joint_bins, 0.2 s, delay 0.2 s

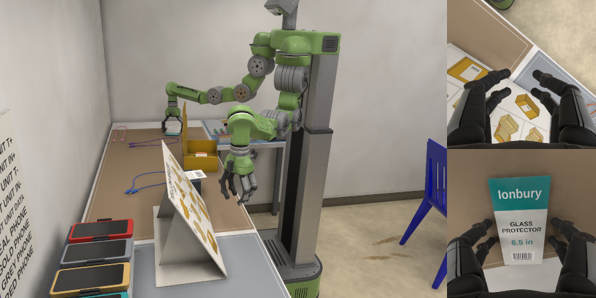R joints 40 30 36 31 40 -118 13, 511 -554 814, 0 0 -100, 98 -22 0, 98, tips 19 -57 147, 18 57 147, -18 57 147, -18 -57 147. L joints 50 -3 87 27 59 -146 -46, 375 551 934, 0 0 -100, -59 81 0, 36, tips 18 26 146, 18 -26 147, -18 -26 146, -18 26 147. Torso joints 668. Base. Camera 626 1492 1464, -19 -91 -35, -98 20 3

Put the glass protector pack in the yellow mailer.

128 128 128 128 128 128 128 170 128 127 128 128 125 128 128 125 128 128 131 128 128 128 128 128 128 128 128 73 128 128 128 128 128 128 128 128 128 128 128 128 128 128 128 128
